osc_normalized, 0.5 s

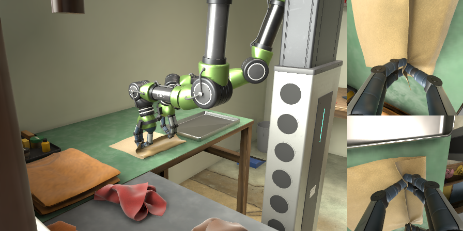R 442 59 38, -21 0 -98, -98 1 21, 0, tips 0 -3 146, 12 5 147, -12 7 147. L 443 226 38, 34 0 -94, -94 1 -34, 0, tips 0 6 145, 12 -4 147, -12 -3 146. Base. Camera -468 974 534, 66 -69 -30, -72 -69 -1

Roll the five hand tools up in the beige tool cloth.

[0.000, 0.000, 0.000, 0.000, 0.000, 0.000, 1.00, 0.000, 0.000, 0.000, 0.000, 0.000, 0.000, 0.000, 0.000, 0.000, 0.000, 0.000, 0.000, 0.000, 0.000, 0.000, 1.00, 0.000, 0.000, 0.000, 0.000, 0.000, 0.000, 0.000, 0.000, 0.000, 0.000, 0.000, 0.000]
